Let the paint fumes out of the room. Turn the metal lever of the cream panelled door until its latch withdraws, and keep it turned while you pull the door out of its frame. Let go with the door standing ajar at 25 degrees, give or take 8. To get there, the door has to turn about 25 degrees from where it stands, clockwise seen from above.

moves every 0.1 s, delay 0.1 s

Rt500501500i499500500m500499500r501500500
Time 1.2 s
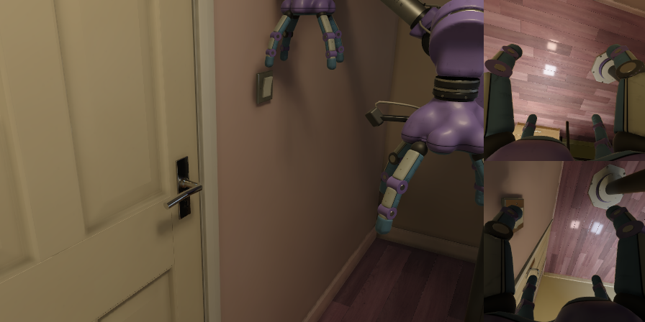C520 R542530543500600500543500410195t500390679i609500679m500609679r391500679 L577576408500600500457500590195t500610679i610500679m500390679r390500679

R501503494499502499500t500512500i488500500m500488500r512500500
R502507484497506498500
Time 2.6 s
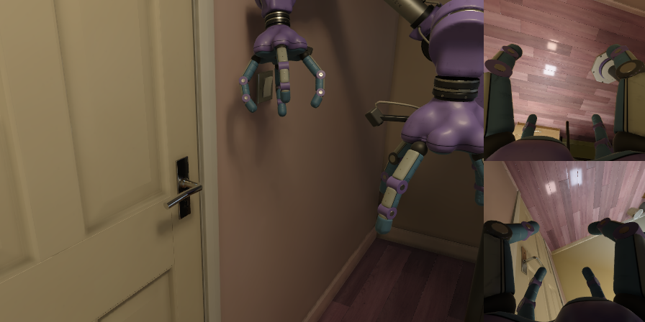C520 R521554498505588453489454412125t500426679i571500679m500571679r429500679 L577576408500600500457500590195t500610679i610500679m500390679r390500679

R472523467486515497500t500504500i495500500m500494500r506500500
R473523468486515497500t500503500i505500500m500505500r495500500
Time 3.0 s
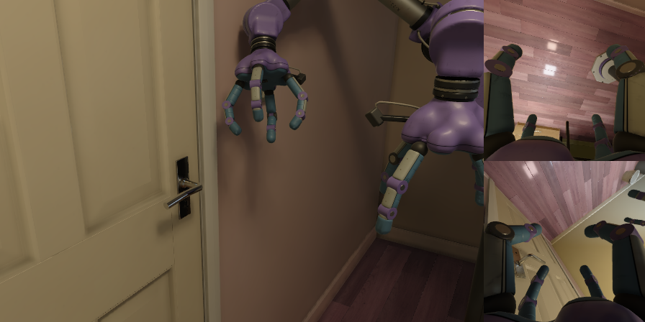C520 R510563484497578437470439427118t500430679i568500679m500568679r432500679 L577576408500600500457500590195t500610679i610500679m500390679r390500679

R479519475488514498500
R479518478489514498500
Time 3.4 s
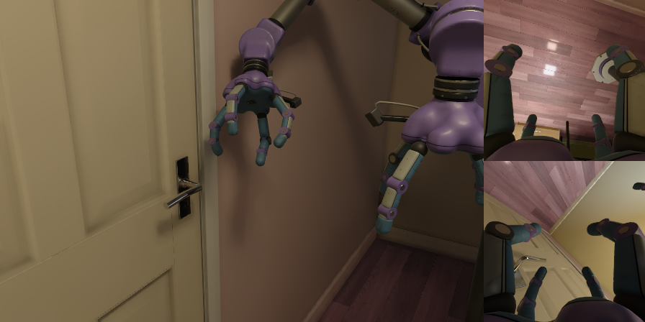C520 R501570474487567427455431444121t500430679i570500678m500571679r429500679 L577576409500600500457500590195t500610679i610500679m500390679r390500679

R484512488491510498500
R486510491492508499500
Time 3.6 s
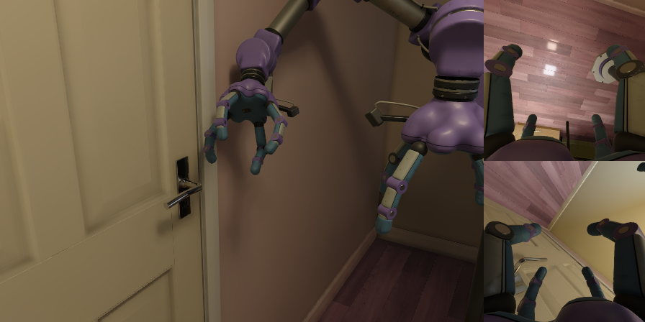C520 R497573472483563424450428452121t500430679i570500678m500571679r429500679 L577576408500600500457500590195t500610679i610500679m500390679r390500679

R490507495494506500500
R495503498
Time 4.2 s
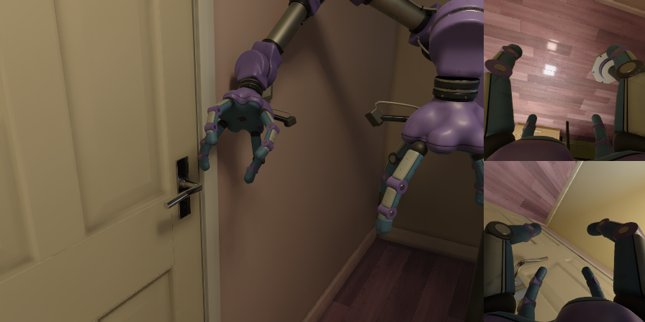C520 R494575470479559422447426458121t500430679i570500678m500571679r429500679 L577576409500600500457500590195t500610679i610500679m500390679r390500679

R485512491493503501500
R481517489490504502500
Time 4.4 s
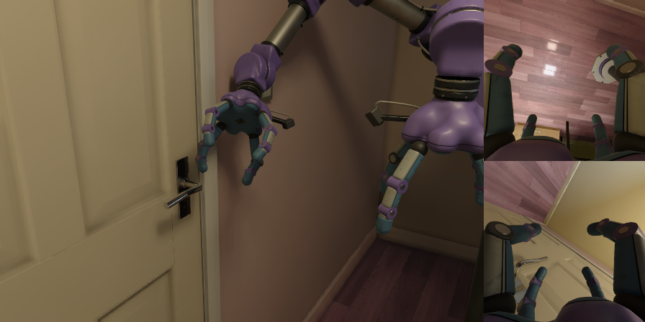C520 R491577468477556420446424463121t500430679i570500678m500571679r429500679 L577576408500600500457500590195t500610679i610500679m500390679r390500679

R481519489489504502500
R486519492490504503500
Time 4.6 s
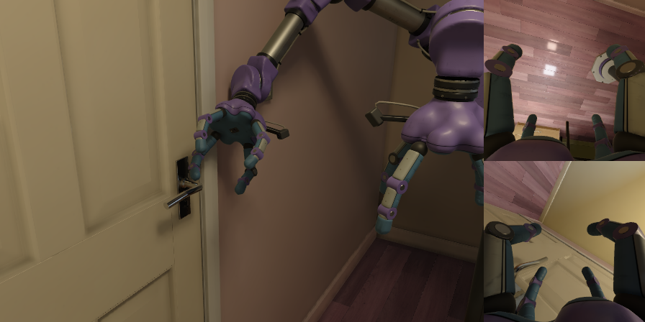C520 R487581466474549417447421470121t500430679i570500678m500571679r429500679 L577576409500600500457500590195t500610679i610500679m500390679r390500679

R492518496492503503500
R497516499496501503500
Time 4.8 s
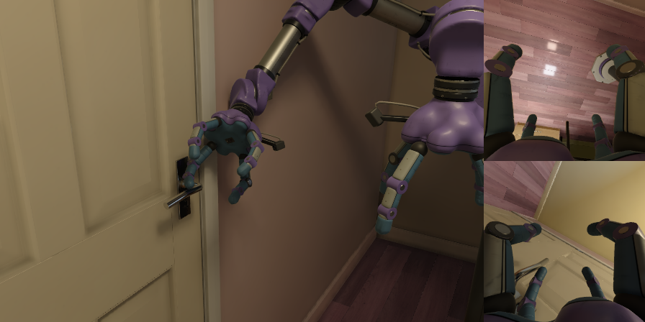C520 R485584465471543415448418476121t500430679i570500678m500571679r430501679 L577576408500600500457500590195t500610679i610500679m500390679r390500679

R500517500500499503500
R502520499505496503500r497496500
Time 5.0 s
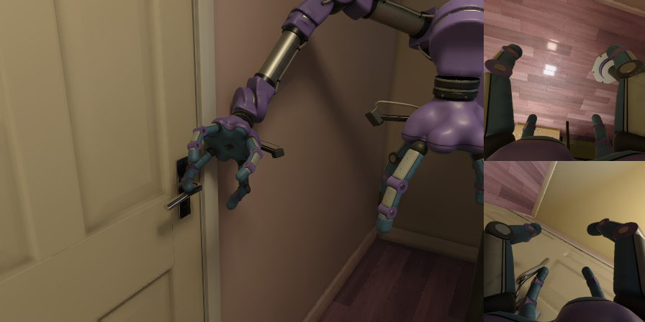C520 R485587465470542414450417476121t500430679i570500678m500571679r433504678 L577576409500600500457500590195t500610679i610500679m500390679r390500679

R504522500509495503500r495495500
R506523502513494502500r495494501
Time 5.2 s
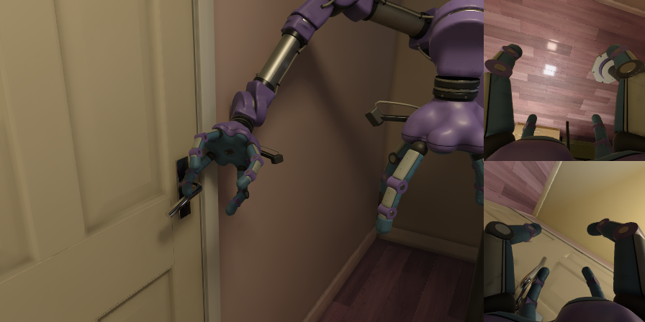C520 R485591465472546416454417469121t500430679i570500678m500571679r433505678 L577576409500600500457500590195t500610679i610500679m500390679r390500679

R507525504514493502500r494493501
R508523505514493502500r494492501
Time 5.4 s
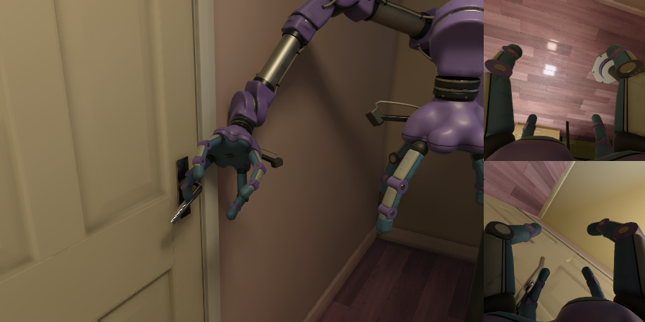C520 R486595465474554420458419459121t500430679i570500678m500571679r432508678 L577576408500600500457500590195t500610679i610500679m500390679r390500679

R508522507513494502500r494488501
R508520507510494501500r494484501
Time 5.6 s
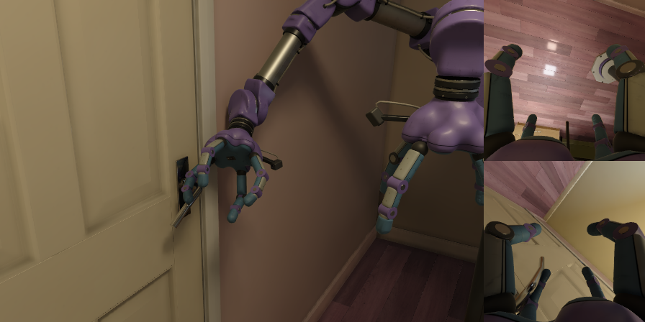C520 R488598466476561424464422449121t500430679i570500678m500571679r430511678 L577576408500600500457500590195t500610679i610500679m500390679r390500679

R507517507507495501500r494482501
R505514506r495481501
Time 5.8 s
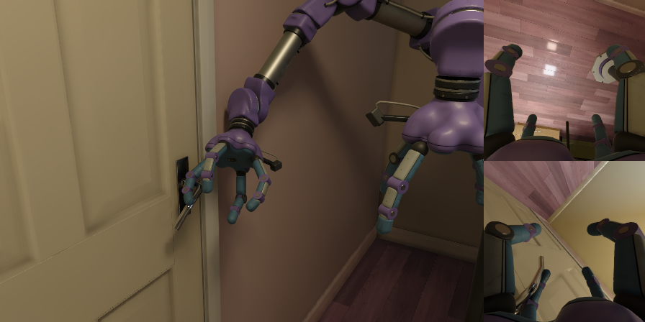C520 R488600467477564427470424443121t500430679i570500678m500571679r429511678 L577576408500600500457500590195t500610679i610500679m500390679r390500679

Rr496479500
R503509504500502495500r496478500
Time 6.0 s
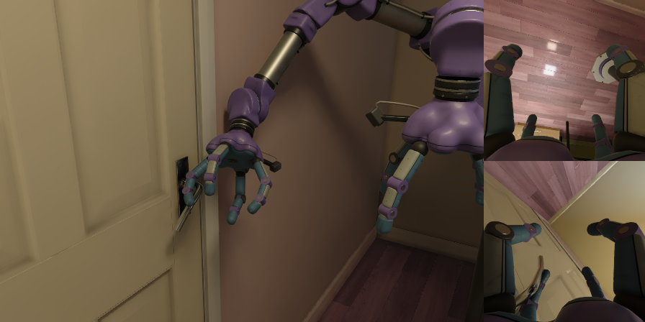C520 R489600467477565427471424441121t500430679i570500678m500571679r429510678 L577576408500600500457500590195t500610679i610500679m500390679r390500679

Rr496477500
Rr496476500
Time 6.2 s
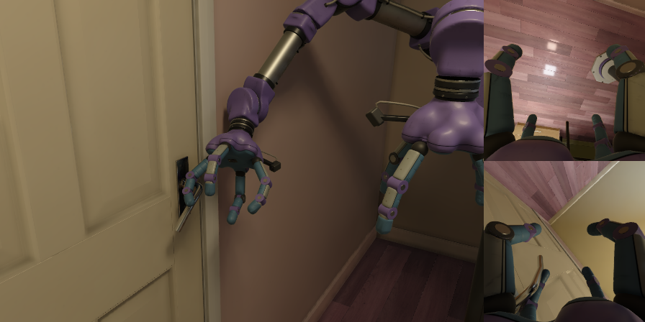C520 R489600467478566428471425440121t500430679i570500678m500571679r429508678 L577576408500600500457500590195t500610679i610500679m500390679r390500679

Rr496476500
Rr497475500
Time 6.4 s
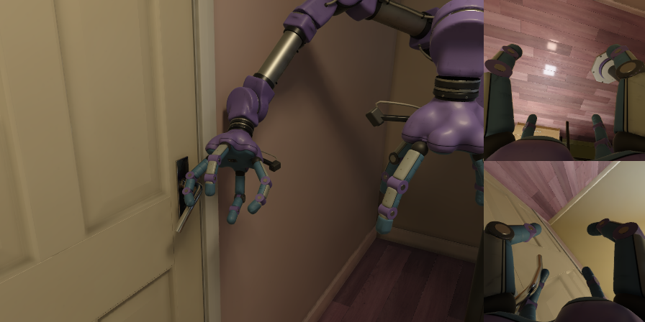C520 R489600467478566428472425440121t500430679i570500678m500571679r429507679 L577576408500600500457500590195t500610679i610500679m500390679r390500679

R504510504r497478500
R505510503498503495500r497477499
R507510503498502494500r497476499
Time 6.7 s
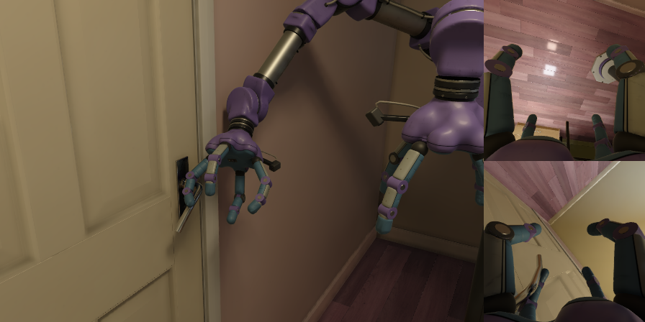C520 R489600467478565427472425441121t500430679i570500678m500571679r428507679 L577576409500600500457500590195t500610679i610500679m500390679r390500679

R509509502498501493500r498475499
R510509501498501493500
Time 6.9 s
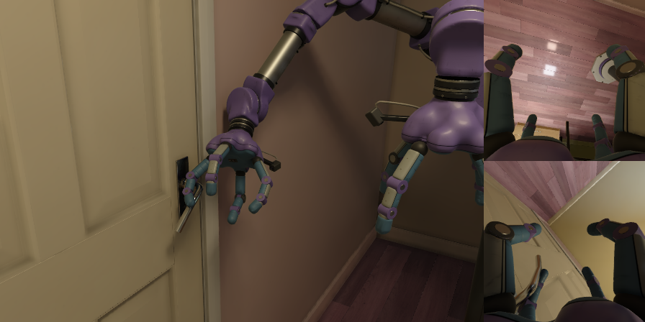C520 R490600467480565427472424441121t500430679i570500678m500571679r426506678 L577576409500600500457500590195t500610679i610500679m500390679r390500679

R512509501497500493500r501474499
R513510500497499493500r503473499
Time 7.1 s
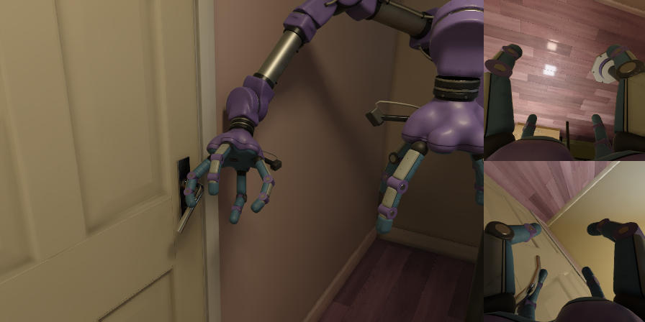C520 R491599466482564426473424441121t500430679i570500678m500571679r424505679 L577576408500600500457500590195t500610679i610500679m500390679r390500679

R514510500497498493500r504472499
R515510499497498493500r506471498
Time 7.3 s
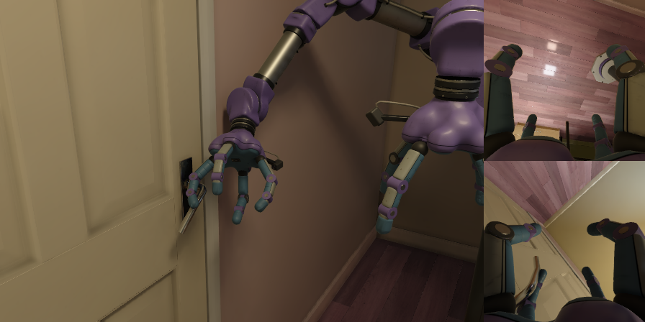C520 R493599465484563424475423441121t500430679i570500678m500571679r423504679 L577576408500600500457500590195t500610679i610500679m500390679r390500679

R515511499496498492500r508471498
R516510498495497491500r509471497
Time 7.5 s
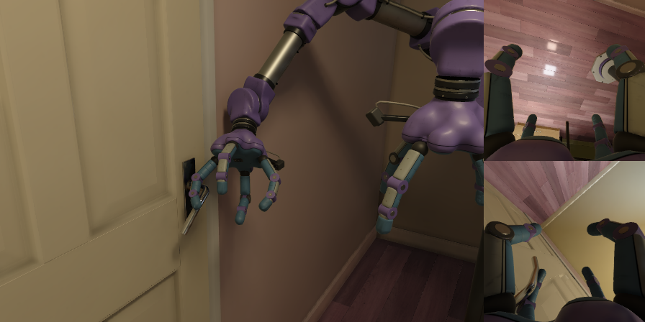C520 R495598464487562422476422442121t500430679i570500678m500571679r423502679 L577576408500600500457500590195t500610679i610500679m500390679r390500679

R515509497493498491500r510471497
R513506495492499491500r511471497
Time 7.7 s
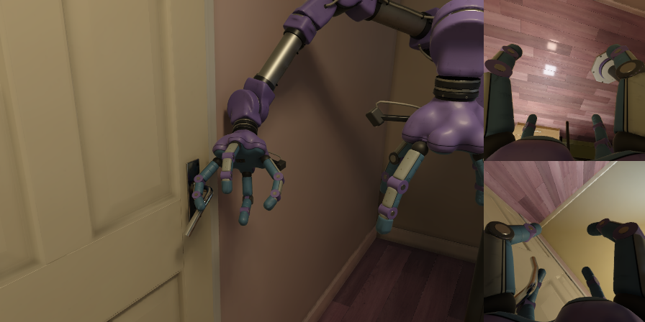C520 R497598463490559420477420444121t500430679i570500678m500571679r424501679 L577576408500600500457500590195t500610679i610500679m500390679r390500679

R512504493489500492500r511472497
R511501492487501493500r511474496
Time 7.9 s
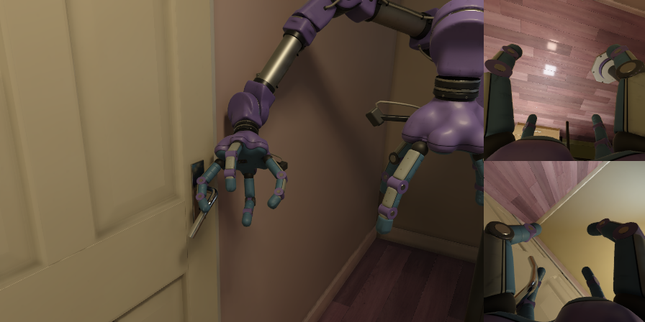C520 R499596461492553416477417450121t500430679i570500678m500571679r427495679 L577576408500600500457500590195t500610679i610500679m500390679r390500679

R511500493487503495500
R510499494488504497500r509482497
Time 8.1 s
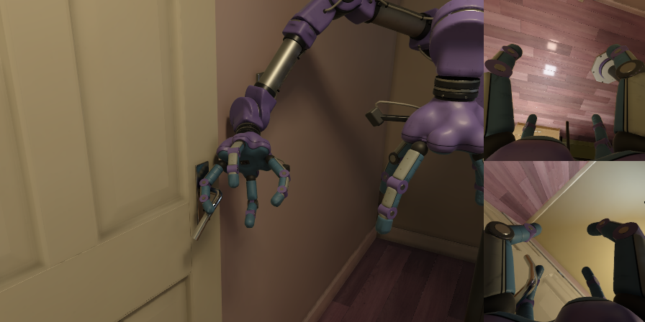C520 R500594458492546411477413457121t500430679i570500678m500571679r429488679 L577576408500600500457500590195t500610679i610500679m500390679r390500679

R509498496488504499500r508487497
R508496497488503500500r508490498
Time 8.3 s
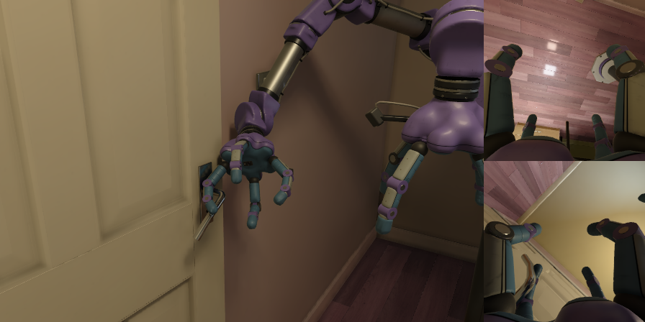C520 R501593457489538408478409465121t500430679i570500678m500571679r430486678 L577576408500600500457500590195t500610679i610500679m500390679r390500679

R508496499490503500500r507493498
R507495500492503500500r507494498
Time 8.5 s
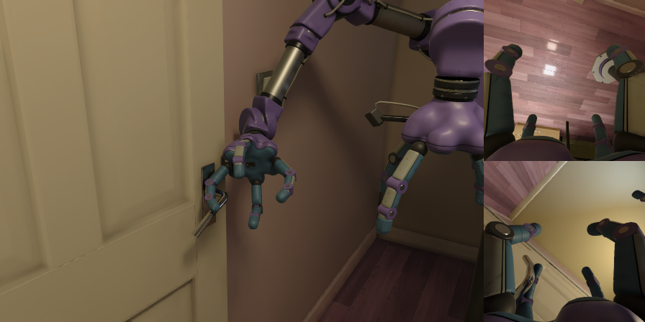C520 R502591456488532406480407470121t500430679i570500678m500571679r431487678 L577576408500600500457500590195t500610679i610500679m500390679r390500679

R505496500493503501500r505496498
R503496501494503502500r503497499
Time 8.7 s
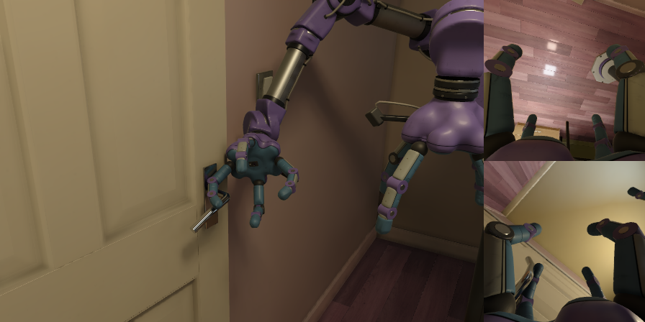C520 R503589455485526404482404477121t500430679i570500678m500571679r435487678 L577576409500600500457500590195t500610679i610500679m500390679r390500679

R503494501495504501500r501498500
R503492500496504501500r499499500
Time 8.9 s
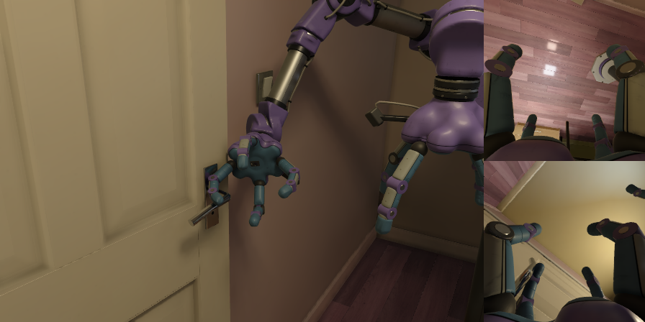C520 R503588455483522404484403481121t500430679i570500678m500571679r435488678 L577576408500600500457500590195t500610679i610500679m500390679r390500679

R502494500r498501500
Rr496505501
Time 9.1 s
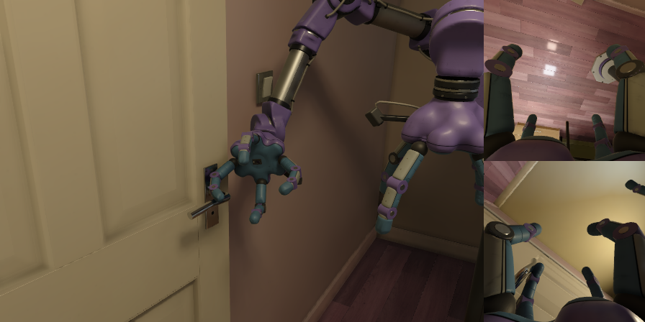C520 R504586455480520404484403483122t500430679i570500678m500571679r435488678 L577576408500600500457500590195t500610679i610500679m500390679r390500679

Rr495510501
Rr496510501
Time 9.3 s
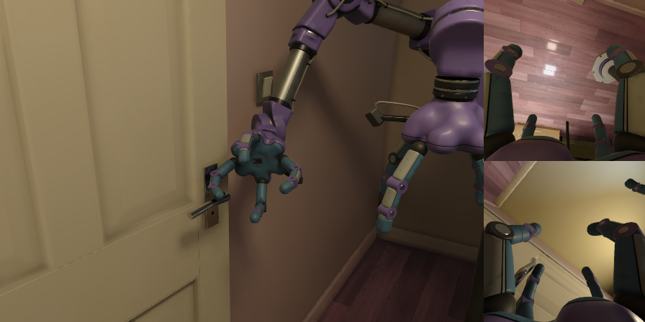C520 R504586455480520404484403483122t500430679i570500678m500571679r432493678 L577576408500600500457500590195t500610679i610500679m500390679r390500679

hold
R505497504499500501500t500490500i511500500m500510500r489503500
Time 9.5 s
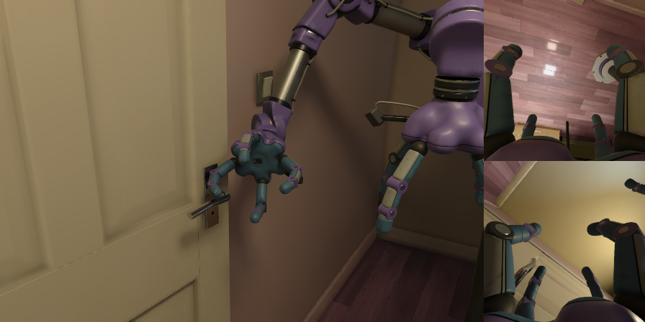C520 R504586455480520404483403483122t500430679i570500678m500571679r430498679 L577576408500600500457500590195t500610679i610500679m500390679r390500679

R517490512497501503500t500478500i523500500m500522500r477501500
R528485519494502504500t500468500i532500500m500531500r469501500
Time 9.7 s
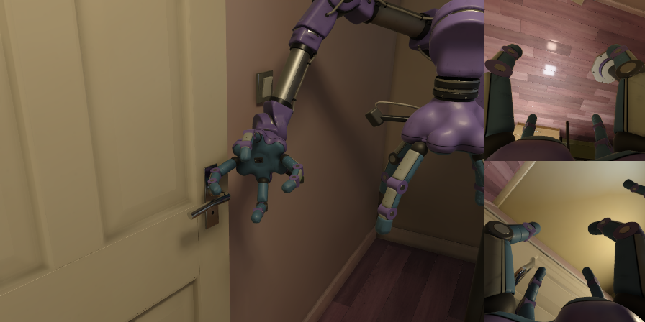C520 R506584457479518404485402485142t500419679i580500679m500580679r420499679 L577576408500600500457500590195t500610679i610500679m500390679r390500679

R535484523493503505500t500475501i529500500m500529500r471501500
R534487527492503506500t500486500r481500499
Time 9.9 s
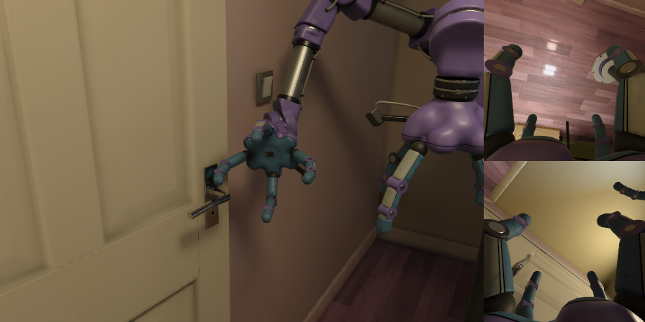C520 R513581462476513404489401490185t500398679i602500679m500602680r399500680 L577576408500600500457500590195t500610679i610500679m500390679r390500679

R528490531491504506500t500493499m500508499
R520494534491505506500t500494499
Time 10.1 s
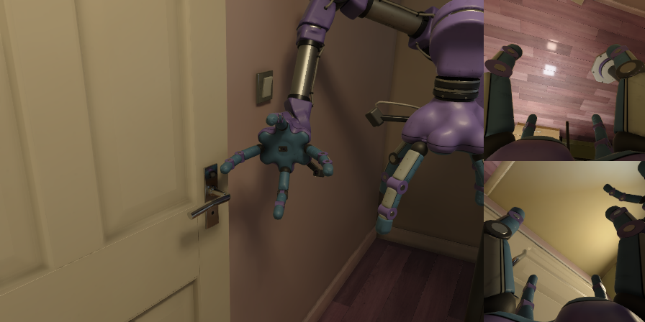C520 R520578468473506404493400496195t500393679i609500679m500609679r390500679 L577576408500600500457500590195t500610679i610500679m500390679r390500679

R513496535491505507500
R505497535491505507500t500499500
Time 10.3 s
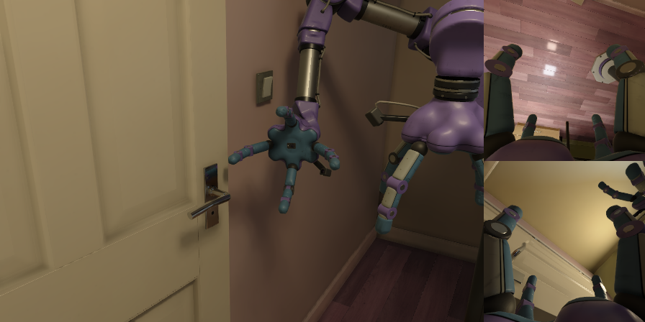C520 R523577476469499405498400502195t500389679i610500679m500610679r390500679 L577576408500600500457500590195t500610679i610500679m500390679r390500679

R494498534492505506500t500502500
R484498530493504505500
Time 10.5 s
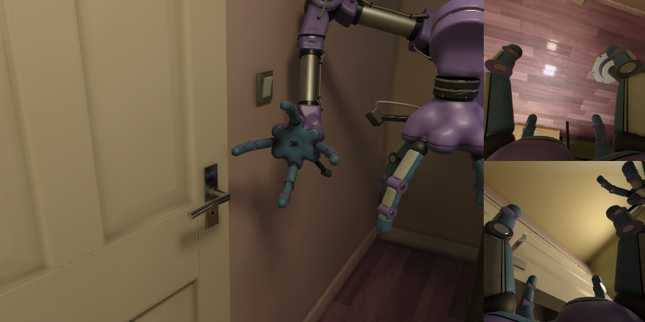C520 R522576483465492407503400508195t500390679i610500679m500610679r390500679 L577576408500600500457500590195t500610679i610500679m500390679r390500679

R477496525494503505500
R473495518495502504500
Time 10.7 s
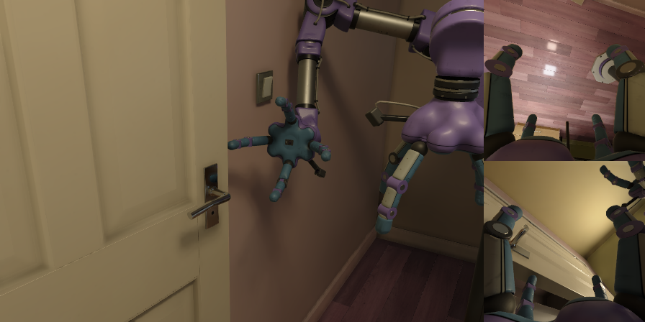C520 R517575489463487408507401512195t500391679i609500679m500610679r390500679 L577576408500600500457500590195t500610679i610500679m500390679r390500679

R473494511496501503500
R477493503498500503500
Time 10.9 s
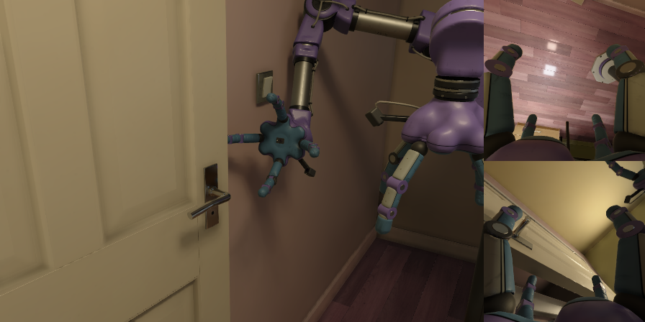C520 R512574491463483409509401515195t500391679i609500679m500610679r390500679 L577576408500600500457500590195t500610679i610500679m500390679r390500679

R483493496499499502500
R489495491500498501500
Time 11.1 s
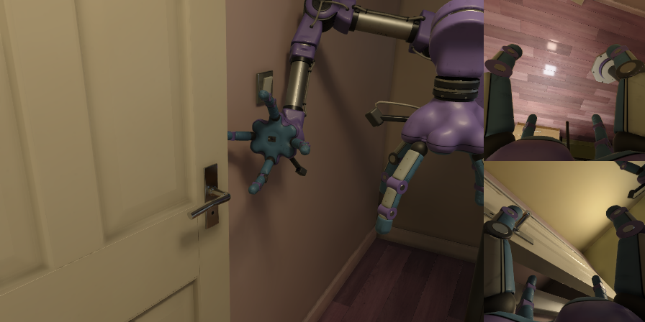C520 R508572491464482408511402515195t500391679i609500679m500610679r390500679 L577576409500600500457500590195t500610679i610500679m500390679r390500679

R495498488501498500500
R503499487501497500500
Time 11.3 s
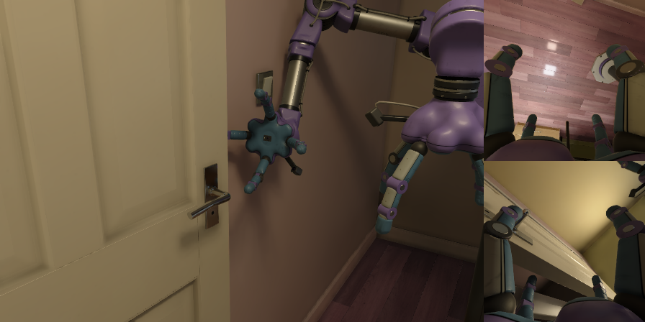C520 R506572488466482408511402515195t500391679i609500679m500610679r390500679 L577576408500600500457500590195t500610679i610500679m500390679r390500679

R514500487501496501500
R522501486501496501500
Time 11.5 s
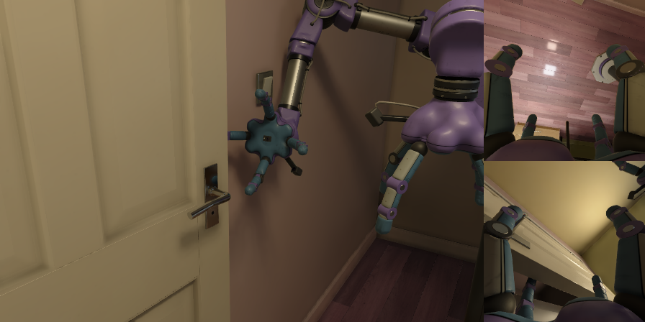C520 R509572486468482407511402515195t500391679i609500679m500610679r385500677 L577576409500600500457500590195t500610679i610500679m500390679r390500679

R529501483501495500500r506500502
R532500480501494500500r509500504
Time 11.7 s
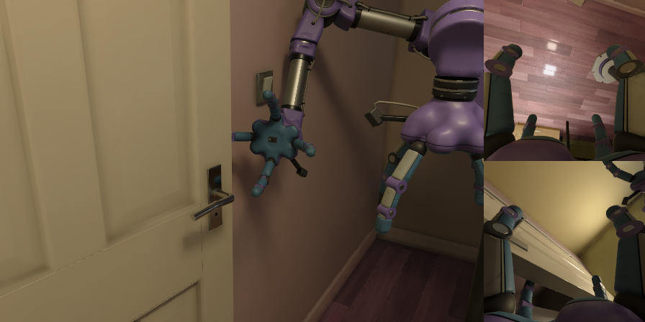C520 R514572483471483406511402514195t500391679i609500679m500610679r383500676 L577576409500600500457500590195t500610679i610500679m500390679r390500679

R533500479502494500500r510500504 L500500500
R532500478502494500500r509500504
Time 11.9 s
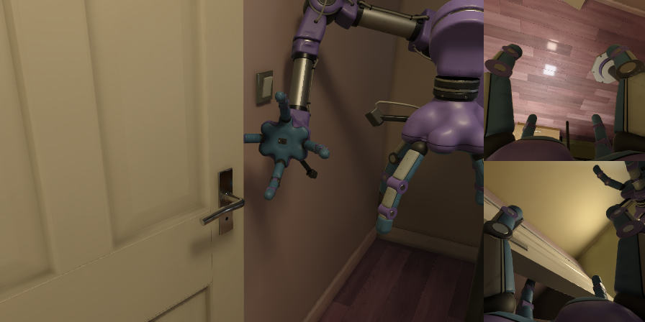C520 R521572478474484405510401514195t500391679i609500679m500610679r389500678 L577576408500600500456500590195t500610679i610500679m500390679r390500679

R530500478502493500500r507500503 L500500500
R529501479502493500500r501500501
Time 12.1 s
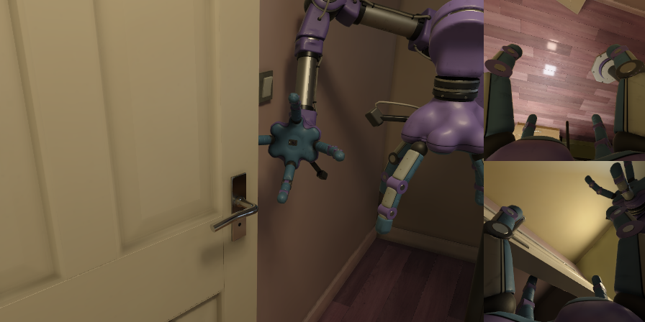C520 R528572473479486403509401513195t500391679i609500679m500610679r394500680 L577576408500600500457500590195t500610679i610500679m500390679r390500679

R528500479502494500500r497500499
R527499478502494500500
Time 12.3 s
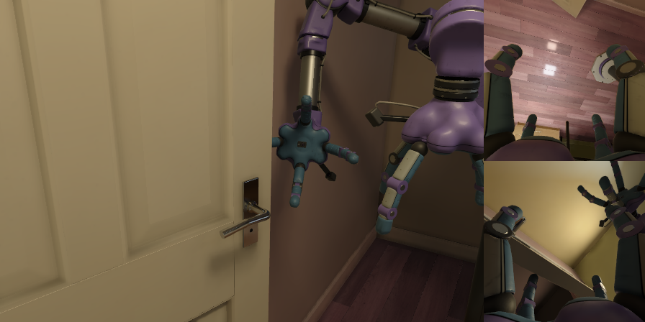C520 R534572469483487402509401512195t500391679i609500679m500610679r393500680 L577576408500600500457500590195t500610679i610500679m500390679r390500679

R524499479502494500500
R520500482502495500500
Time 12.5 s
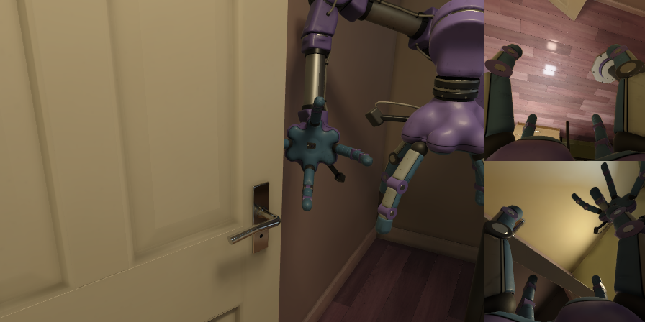C520 R539572464487489401508401510195t500391679i609500679m500610679r391500679 L577576408500600500457500590195t500610679i610500679m500390679r390500679

R517500484502495500500
R515499486502495500500
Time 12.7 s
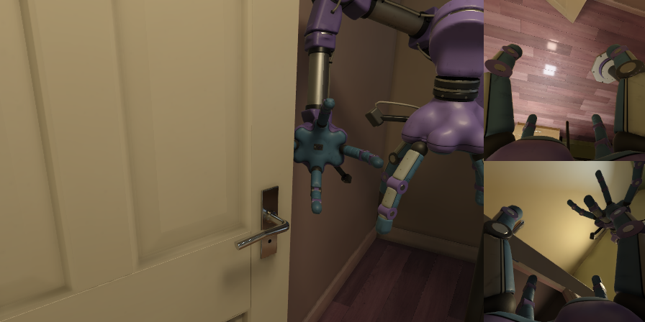C520 R543572461490490401508401509195t500391679i609500679m500610679r391500679 L577576408500600500457500590195t500610679i610500679m500390679r390500679

R512499489501496500500
R509500493501497500500
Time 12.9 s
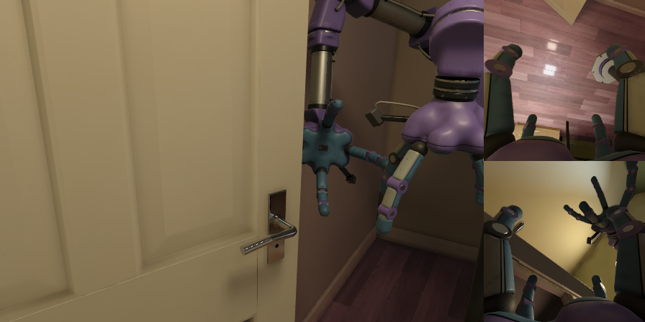C520 R545572458493491401507401509195t500391679i609500679m500610679r391500679 L577576408500600500457500590195t500610679i610500679m500390679r390500679

R506500495501498500500
R503500497
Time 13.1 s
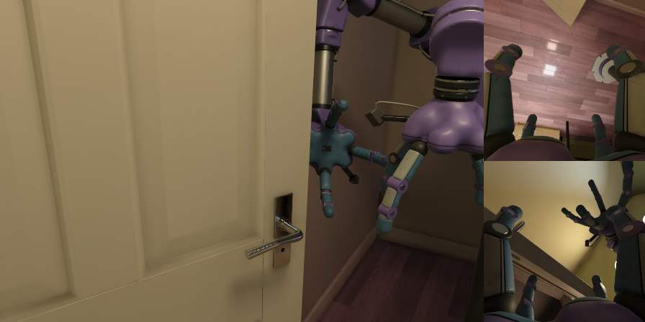C520 R547572457495492400507401508195t500391679i609500679m500610679r391500679 L577576408500600500457500590195t500610679i610500679m500390679r390500679

R501500499500499500500
hold
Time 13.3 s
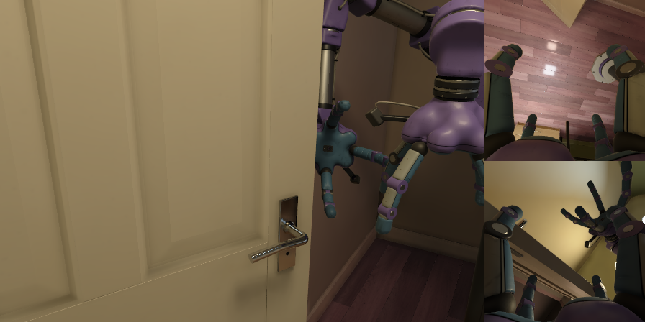C520 R547572457495492400507401508195t500391679i609500679m500610679r391500679 L577576408500600500457500590195t500610679i610500679m500390679r390500679

R500500500
hold
